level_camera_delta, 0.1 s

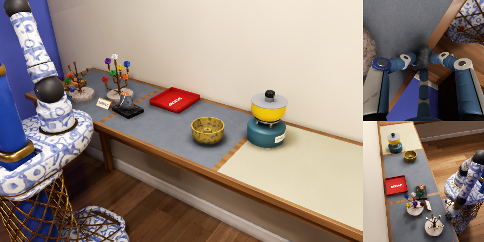R -639 768 1501, 11 98 15, -59 18 -79, 27, tips 0 -23 146, 18 11 145, -17 11 145. Base. Camera 1631, -2 50 87, 100 3 0

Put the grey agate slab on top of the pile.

R500500500500500500485t500506498i497496499m503496499 B500500500
